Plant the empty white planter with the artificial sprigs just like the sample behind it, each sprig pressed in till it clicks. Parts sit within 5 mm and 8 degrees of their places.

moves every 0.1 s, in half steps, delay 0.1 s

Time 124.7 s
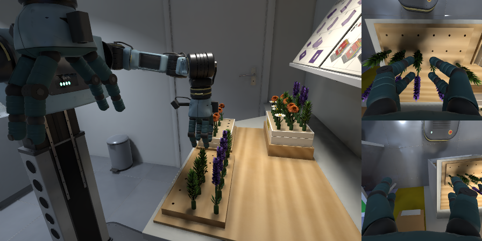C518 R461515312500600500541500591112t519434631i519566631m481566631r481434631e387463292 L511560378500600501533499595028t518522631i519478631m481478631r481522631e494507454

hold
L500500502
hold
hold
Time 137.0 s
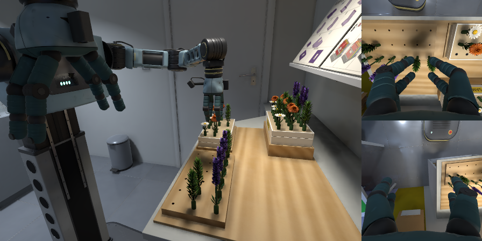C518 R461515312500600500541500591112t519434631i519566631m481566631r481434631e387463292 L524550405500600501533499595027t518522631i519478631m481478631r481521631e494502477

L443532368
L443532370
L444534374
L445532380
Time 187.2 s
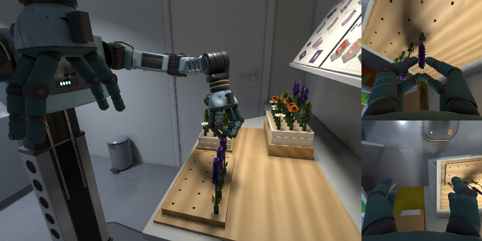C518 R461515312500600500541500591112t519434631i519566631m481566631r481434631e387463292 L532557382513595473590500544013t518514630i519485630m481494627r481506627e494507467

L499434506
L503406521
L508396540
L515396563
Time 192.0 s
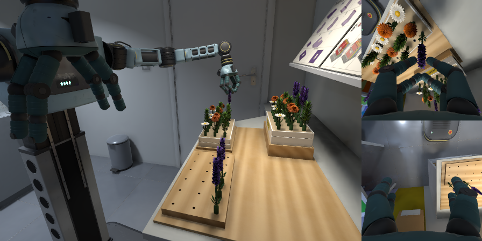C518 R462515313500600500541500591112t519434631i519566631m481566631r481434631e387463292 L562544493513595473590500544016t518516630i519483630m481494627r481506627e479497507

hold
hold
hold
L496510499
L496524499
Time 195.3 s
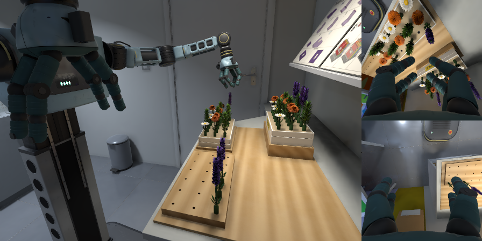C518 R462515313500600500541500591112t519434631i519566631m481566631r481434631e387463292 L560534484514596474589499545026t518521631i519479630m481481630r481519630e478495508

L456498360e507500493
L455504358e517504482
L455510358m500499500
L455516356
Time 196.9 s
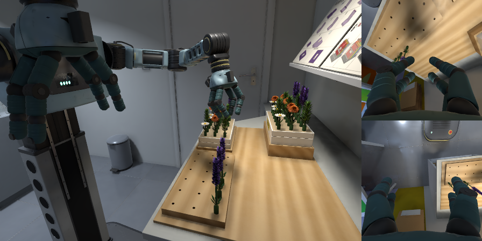C518 R462515312500600500541500591112t519434631i519566631m481566631r481434631e387462292 L534544392513596474590500544027t518522631i519478631m481478631r481522631e494502475

L463520383e503504397
L470516404e496508417
L479510440e496504443
hold
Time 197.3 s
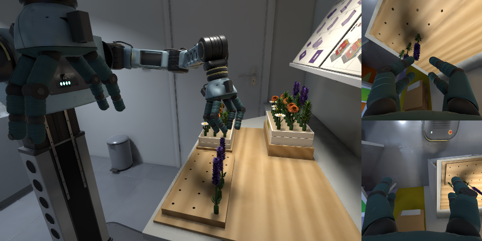C518 R461515312500600500541500591112t519434631i519566631m481566631r481434631e387463292 L528548371513596474590500544027t518522631i519478631m481478631r481522631e495503458

hold
hold
hold
hold
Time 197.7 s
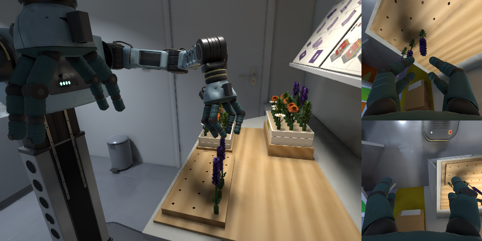C518 R461515312500600500541500591112t519434631i519566631m481566631r481434631e387463292 L527548368513596474590500544027t518522631i519478631m481478631r481522631e495503455

hold
hold
L499500506
L501500506
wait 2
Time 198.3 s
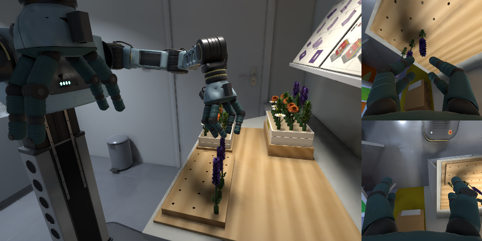C518 R461515312500600500541500591112t519434631i519566631m481566631r481434631e387463292 L527548368513596473590500544027t518522631i519478631m481478631r481522631e495503455

hold
L500524502
L500544502i500502499m500501500r500499500
L500550502t500496499i500507498m500506499r500494499
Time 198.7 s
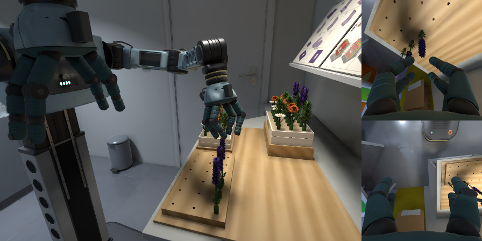C518 R461515312500600500541500591112t519434631i519566631m481566631r481434631e387463292 L527550368513596474590500544027t518522631i519478631m481478631r481522631e495503455

L500540502t501500500i500501500m500501500r500499500
L498524502t500496499i500506498m500506498r500494498
Lt500501501i500498501m500498501r500502501
hold
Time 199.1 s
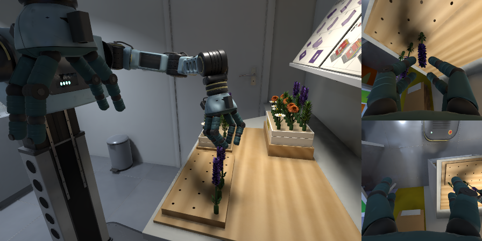C518 R461515312500600500541500591112t519434631i519566631m481566631r481434631e387463292 L527557368513596473590500544021t519519630i519482630m481482630r481518630e494506455

Lm500503501r500498501
Lr500496500
Lm500505500r500495500
Lt500494498i500508498m500506498r500494498
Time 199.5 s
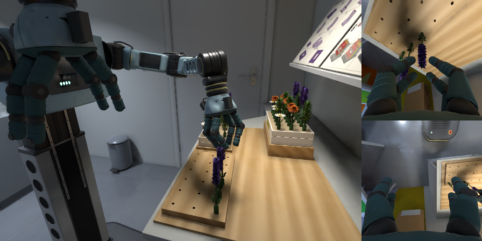C518 R461515312500600500541500591112t519434631i519566631m481566631r481434631e387463292 L527557368513596473590500544024t519521631i519480631m481484631r481516631e494507455

Lt500495500i500505500m500502500r500498500
Lt500495500i500505500
Lt500498499i500505498m500504499r500496499
Lt500493497i500513495m500512496r500488496
Lt500489495i500520491m500518492r500482492
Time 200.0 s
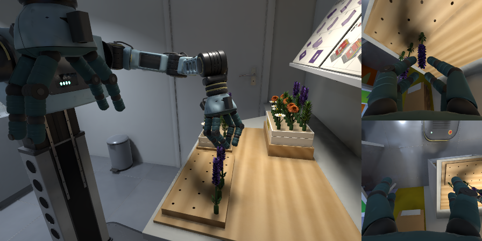C518 R461515312500600500541500591112t519434631i519566631m481566631r481434631e387463292 L527557368513596473590500544019t519518631i519483631m481487631r481513631e494507455

Li500518492
Lt500487495i500518492m500512494r500488494
Lt500488496
hold
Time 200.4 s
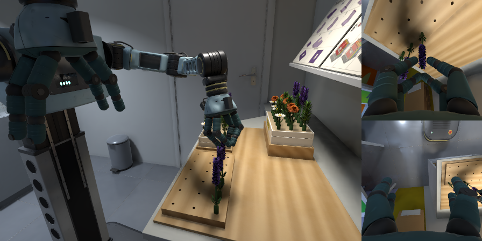C518 R461515312500600500541500591112t519434631i519566631m481566631r481434631e387463292 L527557368513596473590500544014t519516630i519486630m481494628r481506628e494507455

hold
L499466504
L499434508
L504406525
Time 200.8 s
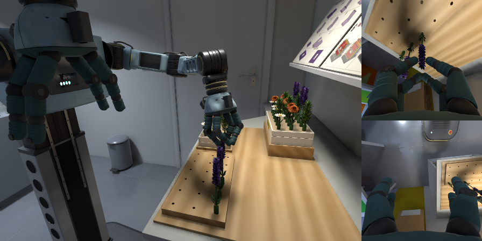C518 R461515312500600500541500591112t519434631i519566631m481566631r481434631e387463292 L527554368513596473590500544013t519515630i519486630m481494628r481506628e494506455

L511396546
L519396574
L526402595
L530410612e498464581
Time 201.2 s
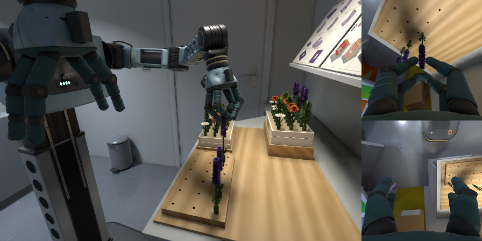C518 R461515312500600500541500591112t519434631i519566631m481566631r481434631e387463292 L529538376514595473590500545013t519515630i519486630m481494628r481506628e496500460

L530418620e493468584
L532424626e489468583
L533432628
L535436633
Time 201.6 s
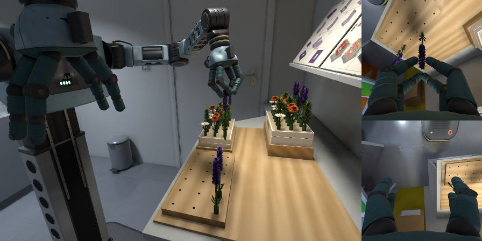C518 R461515312500600500541500591112t519434631i519566631m481566631r481434631e387462292 L535525395514595473590500545013t519515630i519486630m481494628r481506628e495495474

L534442635
L534446635
L536452637
L536456639
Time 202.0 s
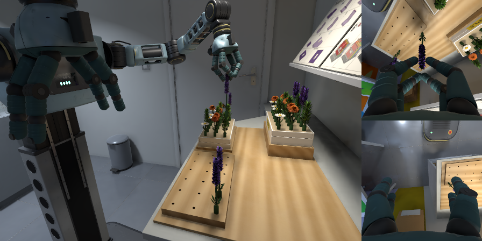C518 R461515312500600500541500591112t519434631i519566631m481566631r481434631e387463292 L541515417513595473590500544013t519515630i519486630m481494628r481506628e491492487

L536458639
L536464639
L535468641e478484537
L537478643e477486535
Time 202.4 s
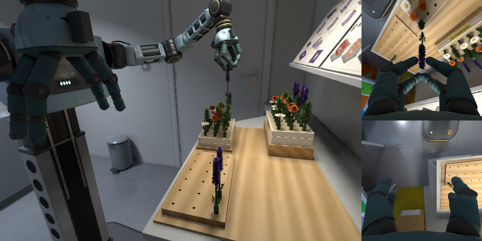C518 R462515313500600500541500591112t519434631i519566631m481566631r481434631e387463292 L547509439513595473590500544013t519515630i519486630m481494628r481506628e487490496

L537486643e479490529
L536498639e485494522
L535510633e489496517
L531528618e490500515
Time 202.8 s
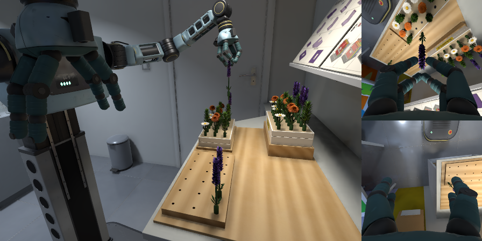C518 R462515313500600500541500591112t519434631i519566631m481566631r481434631e387463292 L554507463513595473590501544013t519515630i519486630m481494628r481506628e483489502

L525548603
L518570580
L511588558
L507600533
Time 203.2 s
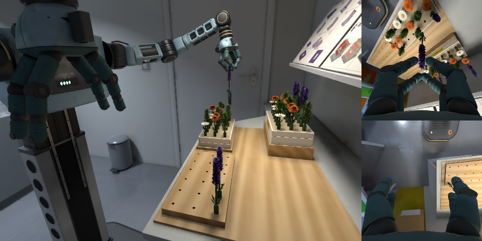C518 R462515313500600500541500591112t519434631i519566631m481566631r481434631e387463292 L558515479513595473590501544013t519515630i519486630m481494628r481506628e480490505

L501604518
L499594506
L498578502
L496550499
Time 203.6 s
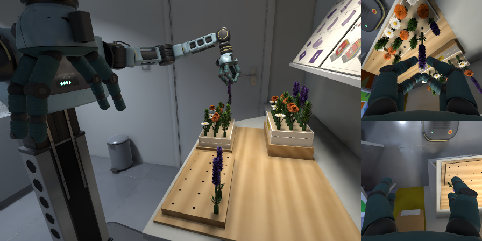C518 R462515313500600500541500591112t519434631i519566631m481566631r481434631e387463292 L559532482513595473590500544014t519515630i519485630m481494628r481506628e478494508

L496524499
hold
hold
hold
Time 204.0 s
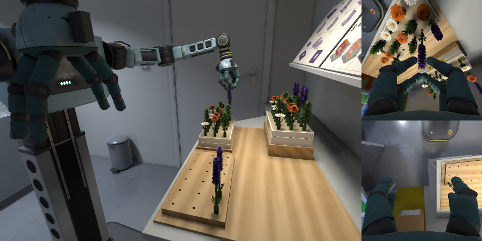C518 R462515313500600500541500591112t519434631i519566631m481566631r481434631e387463292 L559537482513596473590500544016t519516630i519484631m481494628r481506628e477496509

hold
hold
L496498497
hold
L496498497
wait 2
L498516500
L498534500
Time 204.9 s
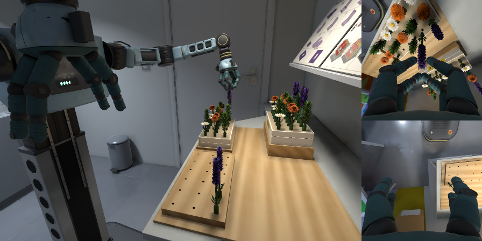C518 R462515313500600500541500591112t519434631i519566631m481566631r481434631e387463292 L559537482513595473590500544016t519516630i519484631m481494628r481506628e477496509

L498540502
L498532502
L498524500
L498518500
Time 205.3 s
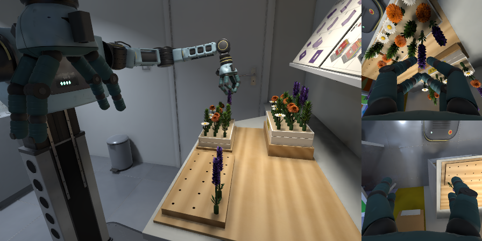C518 R462515313500600500541500591112t519434631i519566631m481566631r481434631e387463292 L559543482513595473590500544016t519516630i519484631m481494628r481506628e476497509

L496512499
hold
hold
hold
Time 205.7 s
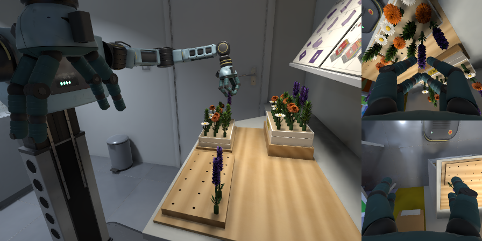C518 R462515313500600500541500591112t519434631i519566631m481566631r481434631e387463292 L559545482513595473590500544016t519516630i519484631m481494628r481506628e476498510

L498510500
L498524500
L498528498
L498522498
L496512499
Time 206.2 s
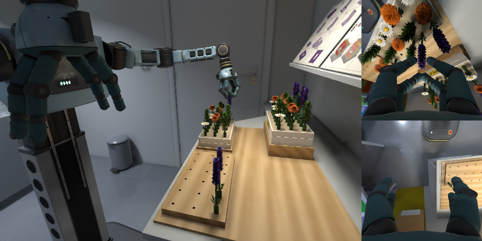C518 R462515313500600500541500591112t519434631i519566631m481566631r481434631e387463292 L559548482513595473590500544016t519516630i519484631m481494628r481506628e476498510

hold
hold
hold
L498500500
L498492500
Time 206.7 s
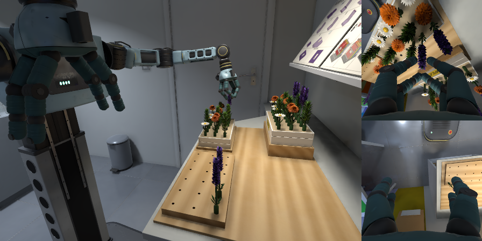C518 R461515312500600500541500591112t519434631i519566631m481566631r481434631e388462292 L559548482514596474590499544016t518517630i519484630m481494628r481506628e476498510

L498492500
L498492500
hold
hold
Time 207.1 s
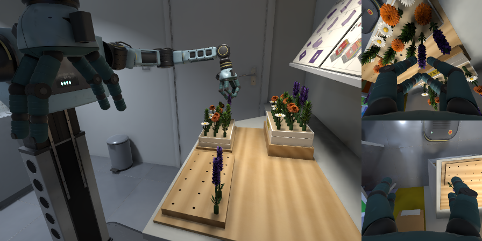C518 R462515313500600500541500591112t519434631i519566631m481566631r481434631e387463292 L559548482513596473590500544017t519517630i519484630m481494628r481506628e476498510

L496496497t500491497i500515494m500509496r500491496
Lt500497499i500505498m500503499r500497499
L496498497t500501500i500499500m500499500r500501500
L496494499t500503500i500497500m500497500r500503500
L496466499t500504500i500496500m500496500r500504500
L495434495
L490414472i500499500m500494500r500506500
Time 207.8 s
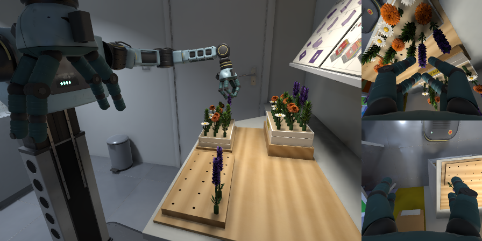C518 R462515313500600500541500591112t519434631i519566631m481566631r481434631e387463292 L559547482513595473590500544023t519520631i519481631m481492629r481508629e476498510

L482412445i500499500m500490501r500509501e507478495
L471426411i500499500m500490502r500510502
L464444387m500492502r500508502
L459464370
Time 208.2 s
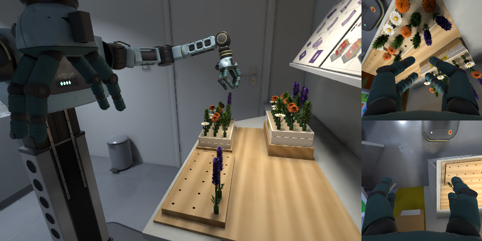C518 R462515313500600500541500591112t519434631i519566631m481566631r481434631e387463292 L557533475514595474589499545026t519522631i519479631m481483630r481516629e477495509

L456482362i500499500m500497501r500503501
L457496358
L457506358
L455512358
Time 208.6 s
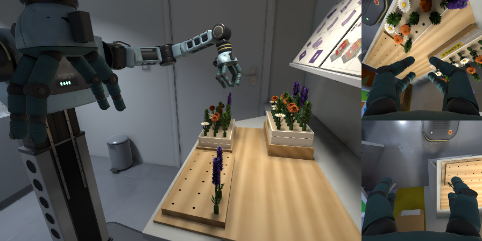C518 R462515313500600500541500591112t519434631i519566631m481566631r481434631e387463292 L551529453514596474589499545027t519522631i519478631m481479631r481521631e480495506

L454518360e536508449
L454520360e540508439
L456524360e538506435
L456526362e540512423
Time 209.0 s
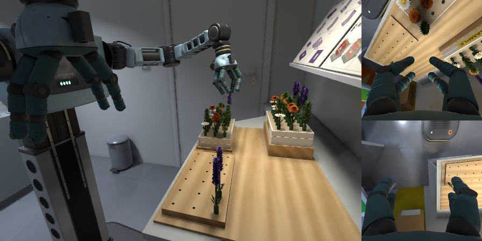C518 R462515313500600500541500591112t519434631i519566631m481566631r481434631e387463292 L544532429513596474589499545028t519522631i519478631m481478631r481522631e485497498

L458526362e537516419
L458528362e533516412
L456528362e531516404
L456528362e525514399
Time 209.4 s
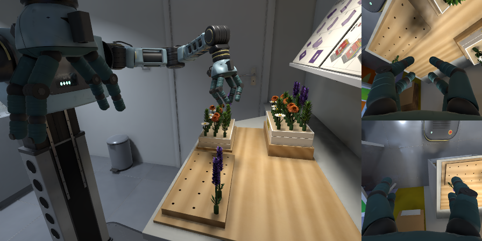C518 R462515312500600500541500591112t519434631i519566631m481566631r481434631e387463292 L537536406513596474590500545028t519522631i519478631m481478631r481522631e492499485

L456530362e520510394
L458530364
L458530364
L457528366
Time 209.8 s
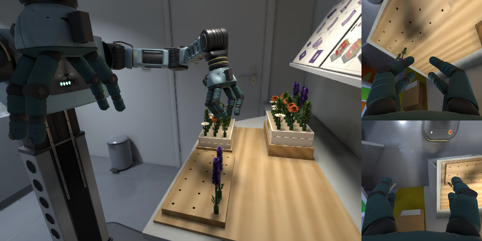C518 R461515312500600500541500591112t519434631i519566631m481566631r481434631e387463292 L531542383513596474590500544028t519522631i519478631m481478631r481522631e495500468

L459528370
L464524387
L471520409
L480512442
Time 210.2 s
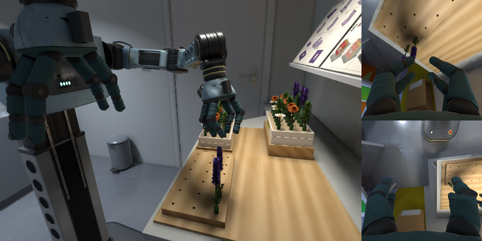C518 R461515312500600500541500591112t519434631i519566631m481566631r481434631e387463292 L524547362513596474590500544028t519522631i519478631m481478631r481522631e494502449

hold
hold
hold
hold
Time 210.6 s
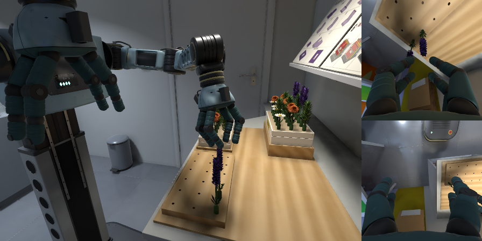C518 R461515312500600500541500591112t519434631i519566631m481566631r481434631e387463292 L522548354513596474590500544028t519522631i519478631m481478631r481522631e493502442

hold
hold
hold
L501500506
hold
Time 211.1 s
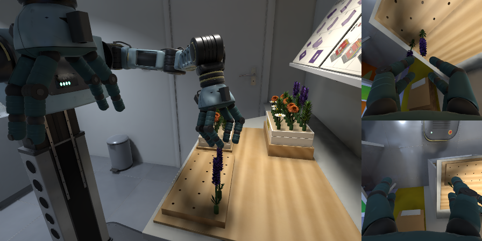C518 R461515312500600500541500591112t519434631i519566631m481566631r481434631e387463292 L522548354513596473590500544028t519522631i519478631m481478631r481522631e493502442

hold
hold
hold
L500522502
L500544502m500501500r500499500
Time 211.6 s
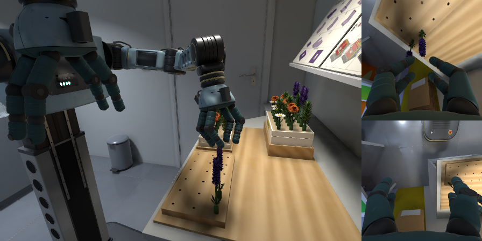C518 R461515312500600500541500591112t519434631i519566631m481566631r481434631e387463292 L522549354513596473590500544028t519522631i519478631m481478631r481522631e493503442

L500550502t500496499i500506498m500507498r500493498
L500542502t500501500i500500501m500501500r500499500
Lt500496499i500507498m500508498r500493498
L497510504t500500501i500499501m500498501r500502501
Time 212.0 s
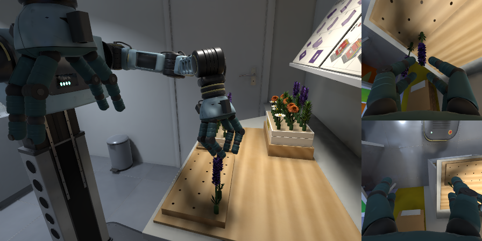C518 R461515312500600500541500591112t519434631i519566631m481566631r481434631e387463292 L523556354513596474590500544024t519521630i519480630m481482630r481518630e492506442

Lt500500501
L497500504t500497501i500503501m500502501r500498501
Lt500495500
Lt500495500r500495500
